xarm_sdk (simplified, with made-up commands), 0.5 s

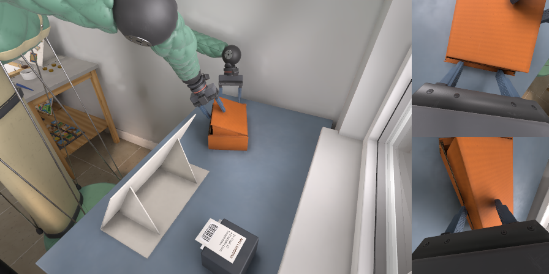R 749 51 107, 48 -6 -88, 87 -12 48, 64. L 825 174 85, -6 -42 -90, -99 13 0, 74. Base. Camera 695 -821 700, 1 77 -64, 100 -4 -4
right.set_servo_cartesian([748.8, 50.8, 106.8, 151.3, 0.0, 82.4])
right.set_gripper_position(494)
left.set_servo_cartesian([825.5, 173.9, 85.0, 179.9, -25.3, -97.6])
left.set_gripper_position(575)
base.move(0.0, 0.0, 0.0)

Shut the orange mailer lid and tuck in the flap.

right.set_servo_cartesian([731.3, 53.7, 77.8, 156.1, 0.0, 82.3])
right.set_gripper_position(660)
left.set_servo_cartesian([824.1, 173.9, 79.2, 179.9, -24.9, -97.6])
left.set_gripper_position(576)
base.move(-0.1, 0.0, 0.0)
